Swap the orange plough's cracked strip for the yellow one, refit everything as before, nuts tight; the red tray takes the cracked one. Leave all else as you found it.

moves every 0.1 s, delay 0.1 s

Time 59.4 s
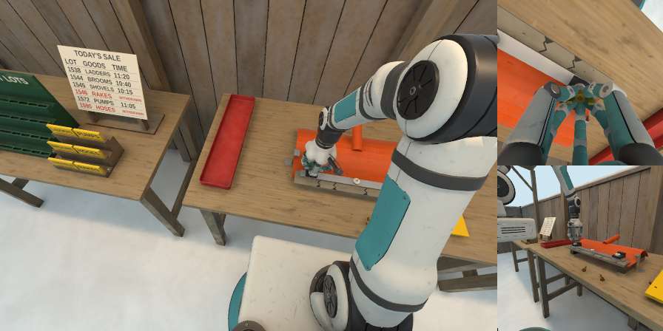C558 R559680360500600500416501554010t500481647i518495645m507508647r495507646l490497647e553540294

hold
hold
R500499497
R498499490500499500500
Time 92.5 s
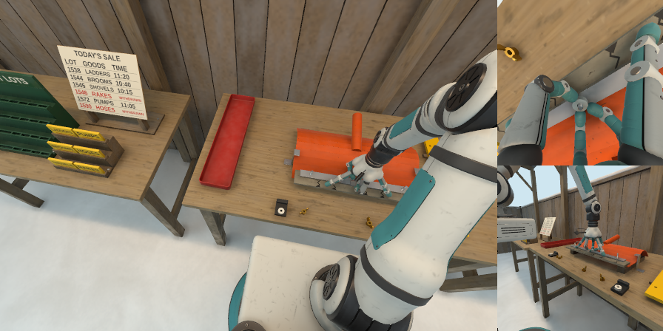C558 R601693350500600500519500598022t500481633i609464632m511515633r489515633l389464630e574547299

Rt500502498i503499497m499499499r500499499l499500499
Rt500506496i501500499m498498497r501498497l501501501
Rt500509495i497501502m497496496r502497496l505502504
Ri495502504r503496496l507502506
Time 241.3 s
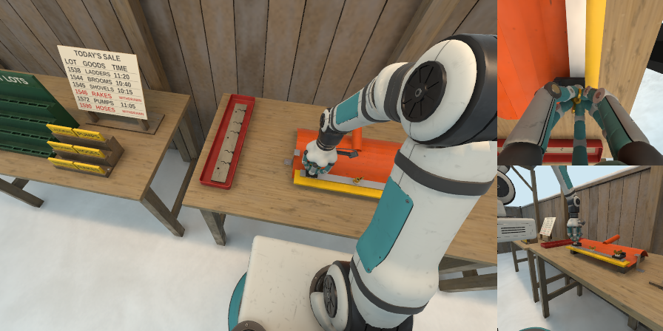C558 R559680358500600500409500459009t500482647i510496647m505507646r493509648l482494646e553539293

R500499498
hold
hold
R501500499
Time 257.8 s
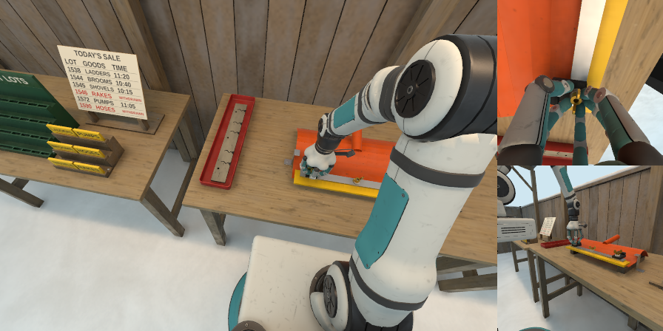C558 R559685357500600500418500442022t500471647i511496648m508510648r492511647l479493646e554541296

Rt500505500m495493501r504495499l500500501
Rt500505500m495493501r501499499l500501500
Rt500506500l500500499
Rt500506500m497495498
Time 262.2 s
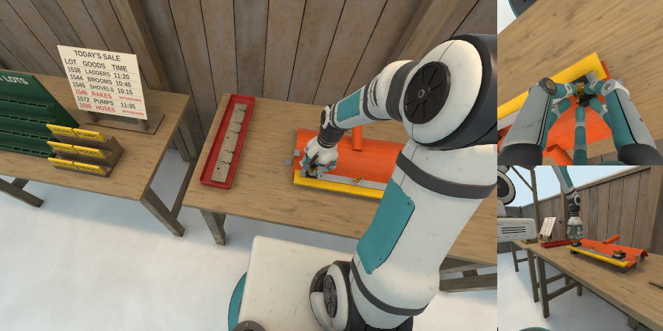C558 R560676358500600500505500600033t500475646i523492647m514520647r486520647l476492647e553538291

R511482470500461500500t500491500i508497500m505507500r495507500l492497500
R512484466500455500500t500489500i511496500m506509500r494509500l490497500
R512486465499454500500t500489500i512496500m507510500r493510500l489497500
R512487465499454500500t500489500i512496500m507510500r493510500l488496500
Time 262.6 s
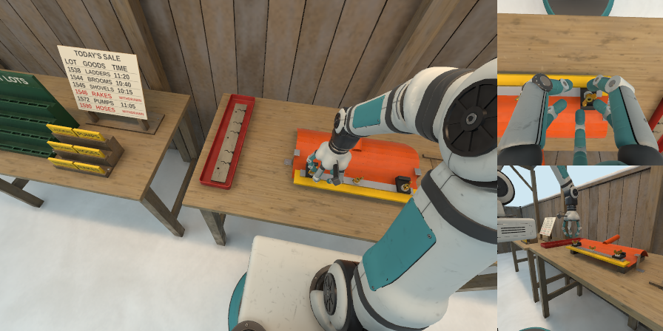C558 R564669346500600501448499586052t500465646i532489647m519527646r481527647l468490647e554533277

R512487466500454500500t500489500i512496500m507510500r493510500l488496500
R512487467500455500500t500488500i512496500m507510500r493510500l488496500
R512488467500456499500t500490500i510497500m507509500r493509500l490497500
R510489471500461499500
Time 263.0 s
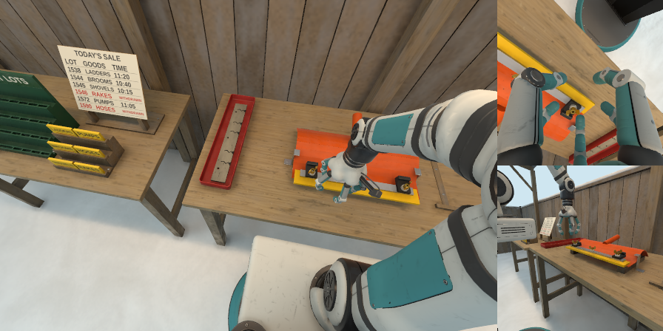C558 R569663331500600501406499533079t500452646i545485647m528538647r472538647l455485647e552530262

R508492479499471500500
R505495488499482500500m501501500
hold
R501500499
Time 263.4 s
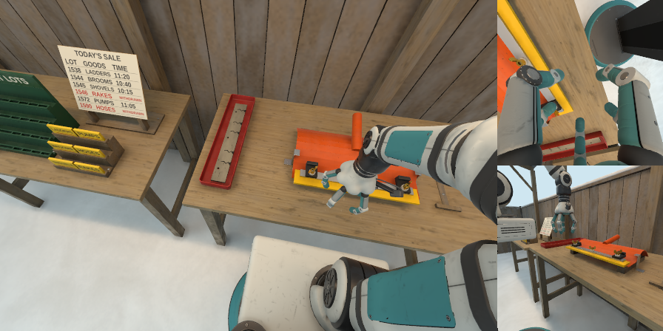C558 R571660323500600500400500496090t500447646i550484647m531543647r469543647l450484647e550529251

R501500500500500500500
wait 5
R501500500
hold
hold
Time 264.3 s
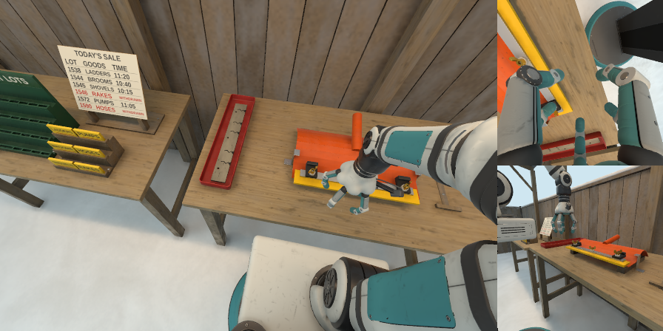C558 R572660323500600500400500495090t500447646i550484647m531543647r469543647l450484647e550529251

hold
hold
hold
hold
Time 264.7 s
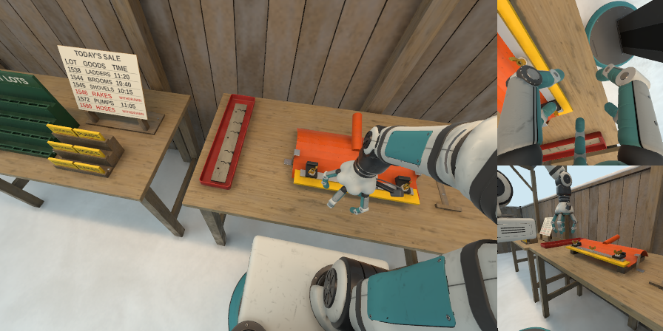C558 R572660323500600500400500495090t500447646i550484647m531543647r469543647l450484647e550529251

hold
hold
hold
hold
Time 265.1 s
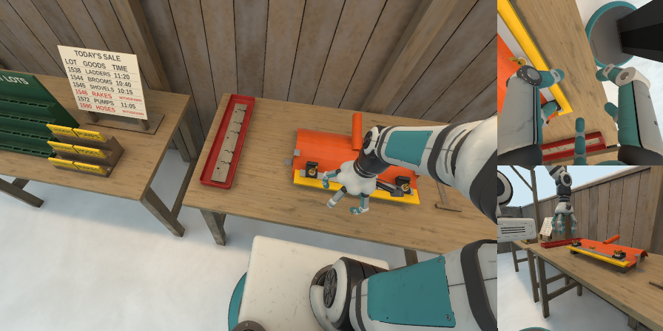C558 R572660323500600500400500495090t500447646i550484647m531543647r469543647l450484647e550529251

done
